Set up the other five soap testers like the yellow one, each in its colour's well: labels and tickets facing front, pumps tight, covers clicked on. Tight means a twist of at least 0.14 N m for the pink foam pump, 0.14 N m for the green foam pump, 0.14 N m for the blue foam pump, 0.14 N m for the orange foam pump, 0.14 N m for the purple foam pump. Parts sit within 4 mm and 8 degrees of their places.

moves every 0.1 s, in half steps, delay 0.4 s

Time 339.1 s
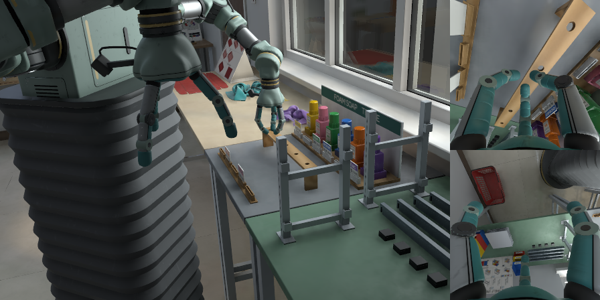C522 R476555407500600500543500590142t500418647i571541647m429541647e415514376 L525629612498600500530500595020t500518647i516491646m484491647e483526644

L390508488498498500500e479490508
L413506490e486494505
L435504492498498500500
L463504495500498500500
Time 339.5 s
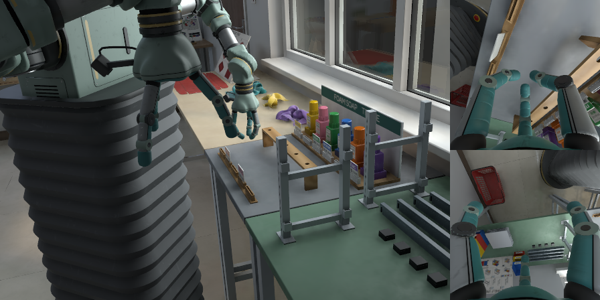C522 R476555407500600500543500590142t500418647i571541647m429541647e415514376 L503631609500600500529500596020t500518647i516491646m484491647e477520647

hold
L494504501
L498502500
hold
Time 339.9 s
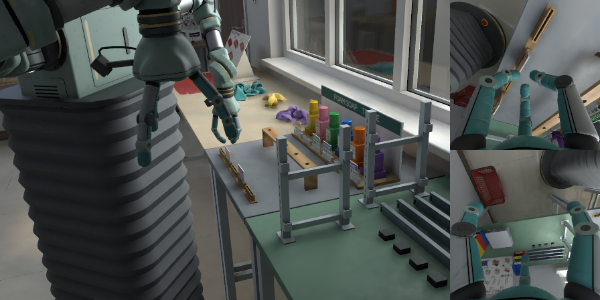C522 R475555407500600500543500590142t500418647i571541647m429541647e415514376 L489632607500600499528501596020t500518647i516491646m484491647e473518648

hold
hold
hold
hold
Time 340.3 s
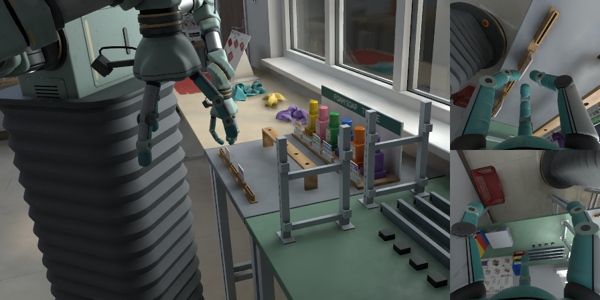C522 R476555407500600500543500590142t500418647i571541647m429541647e415514376 L488633607500600500527500596020t500518647i516491646m484491647e473519648

L500500500
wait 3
L498510502
L498524502500500498500
L498536502
L498540500
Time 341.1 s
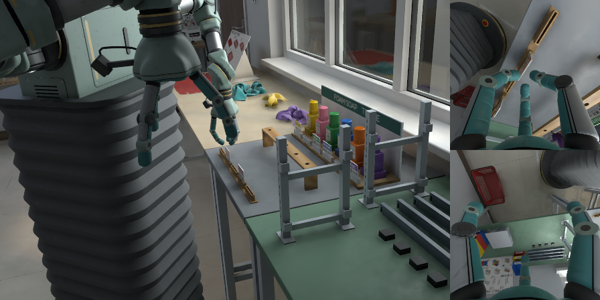C522 R476555407500600500543500590142t500418647i571541647m429541647e415514376 L488634607499600500527500596020t500518647i516491646m484491647e474519648

L498534500
L498526500
L496514500
hold
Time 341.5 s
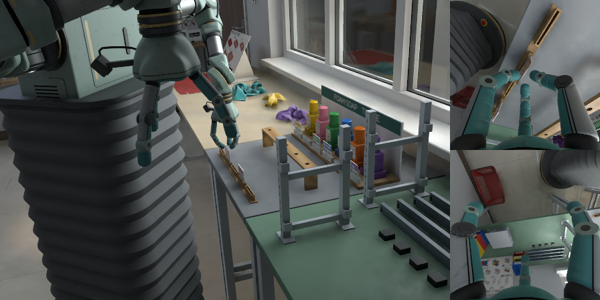C522 R476555407500600500543500590142t500418647i571541647m429541647e415514376 L489639608500600500527500596020t500518647i516491646m484491647e476523647

hold
hold
Lt500496500i496502500m504502500
Lt500495500m505503500
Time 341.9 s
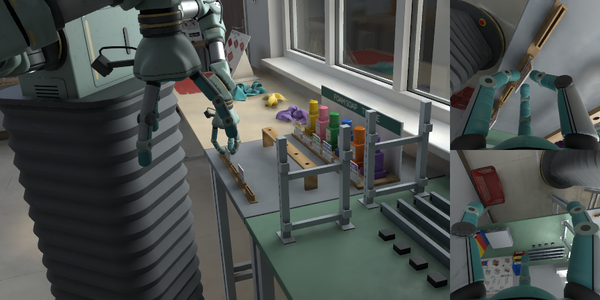C522 R476555407500600500543500590142t500418647i571541647m429541647e415514376 L489643608500600500527500596020t500518647i516491646m484491647e478525646

Lt500495500i496502500m505503500
Lt500495500i496502500m505503500
Lt500495500i496502500m505503500
Lt500495500i496503500m506503499
Lt500495500i499500500m506503499
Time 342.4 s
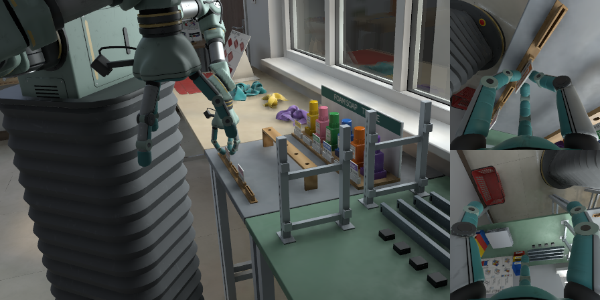C522 R476555407500600500543500590142t500418647i571541647m429541647e415514376 L488643608500600500527500596014t500515647i514492647m487493647e479525646

Lt500497498i494503497m505502497
Lt500494496i489507493m509505494
Lt500491493i485509490m514508490
L498494500i486508491m513507491
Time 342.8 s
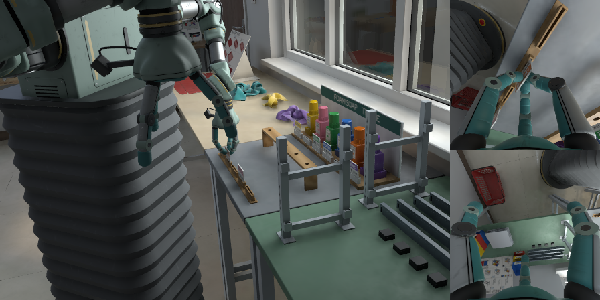C522 R476555407500600500543500590142t500418647i571541647m429541647e415514376 L488643608500600500527500596004t500509647i510494647m492496647e479525646

L498480500t500490495
L502462498m513507492
L514448495i486508492
L531444487
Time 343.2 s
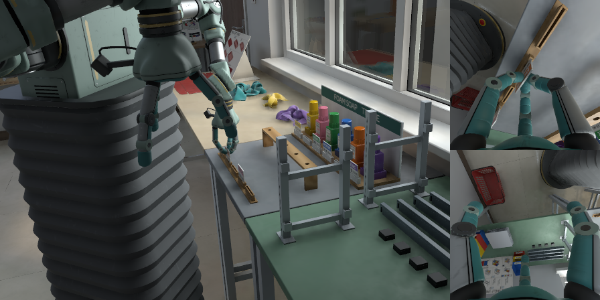C522 R476555407500600500543500590142t500418647i571541647m429541647e415514376 L488643608500600500527500596000t500508646i509495646m494498646e478525646

L558444477
L585448464
L605452459
L614456454
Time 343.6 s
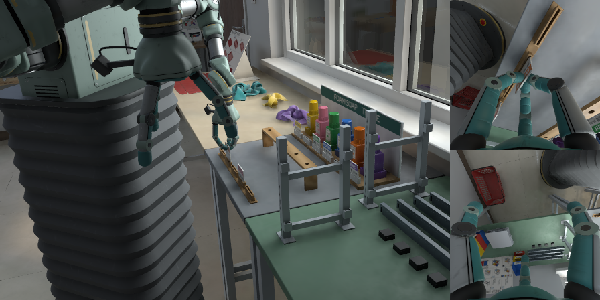C522 R476555407500600500543500590142t500418647i571541647m429541647e415514376 L489638607500600500527500596000t500507646i509495646m494498646e476522647

L616460454
L618462453
L616470454
L618476453
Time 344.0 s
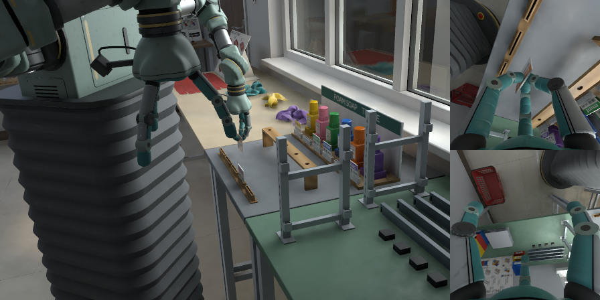C522 R475555407500600500543500590142t500418647i571541647m429541647e415514376 L502629603500600500527500596000t500507646i509495646m494498646e477521646

L616486454
L618492453e579546437
L616502454
L618506453
